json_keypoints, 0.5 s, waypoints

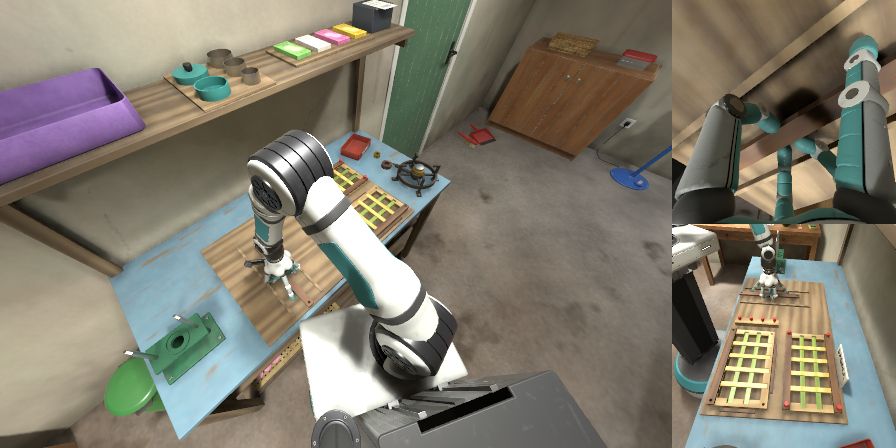R 426 266 23, 0 1 -100, 49 -87 0, 26, tips 0 -21 132, 101 -33 139, 11 18 132, -12 18 132, -102 -33 138. Base. Camera 12 169 880, 56 -16 -81, -27 -96 0
{"arm": {"points": [425.5, 265.3, 142.8, 414.5, 286.1, 22.9, 437.2, 246.1, 22.7], "thumb": [0.0, -20.8, 131.5], "index": [101.4, -32.9, 139.0], "middle": [11.4, 17.5, 132.2], "ring": [-11.8, 17.7, 131.8], "little": [-101.8, -33.4, 138.4]}, "base": [0.0, 0.0, 0.000]}

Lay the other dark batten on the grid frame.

{"arm": {"points": [425.7, 265.8, 163.7, 418.4, 280.1, 43.7, 433.9, 252.8, 43.6], "thumb": [0.0, -16.2, 129.2], "index": [100.0, -32.7, 139.9], "middle": [9.5, 11.6, 129.2], "ring": [-9.8, 13.3, 129.2], "little": [-95.3, -31.2, 142.7]}, "base": [0.2, -0.2, 0.000]}
